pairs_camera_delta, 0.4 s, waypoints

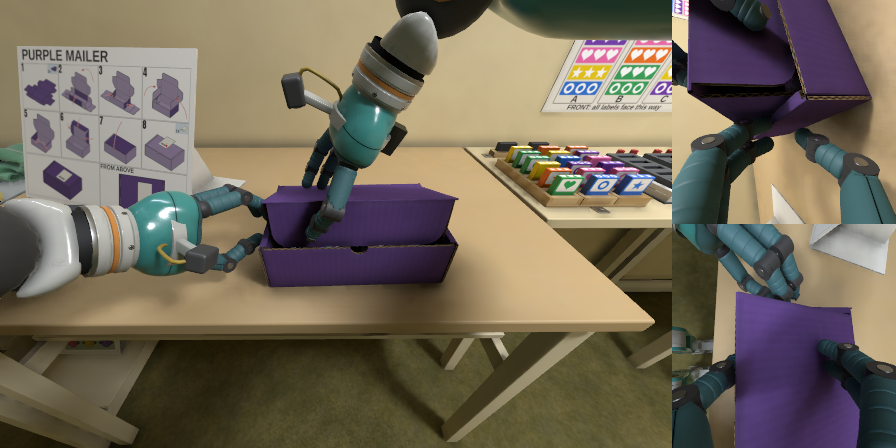R -27 -29 322, -44 61 65, -3 -74 67, 78, tips 0 -49 145, 12 42 147, -12 49 146. L -113 4 347, 54 -6 84, -24 95 22, 21, tips 0 20 146, 12 -20 147, -12 -18 146. Base. Head 0 38. Camera 1044, 0 -79 -61

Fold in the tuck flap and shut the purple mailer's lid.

R: position x=+1 y=+10 z=+5 rotation rx=-9.2 ry=+1.6 rz=-1.4 grip=-13 thumb thumb_x=+0 thumb_y=+8 thumb_z=+0 index index_x=+0 index_y=-2 index_z=-1 middle middle_x=+0 middle_y=-9 middle_z=+0 | L: position x=-44 y=-5 z=-20 rotation rx=-0.9 ry=-0.7 rz=+0.7 grip=-9 thumb thumb_x=+0 thumb_y=+0 thumb_z=+0 index index_x=+0 index_y=+14 index_z=-5 middle middle_x=+0 middle_y=+0 middle_z=+0 | base forward=+0 left=+0 turn_left=+0.0 | head pan=-0.3 tilt=+0.0
